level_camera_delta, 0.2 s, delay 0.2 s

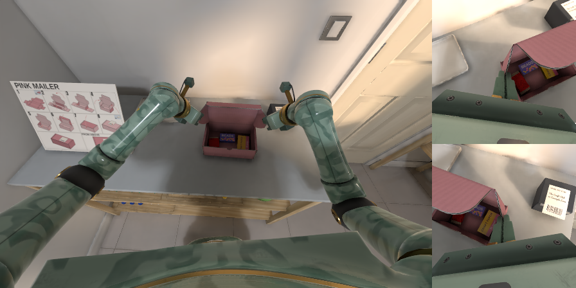R 198 404 406, -20 77 60, 88 -13 46, 2. L -71 406 433, 32 77 55, 76 13 -64, 2. Base. Camera 1357, 0 81 58, 100 0 0

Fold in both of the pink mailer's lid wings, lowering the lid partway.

R477504493502550511498 L521504488500451488498 B500500500
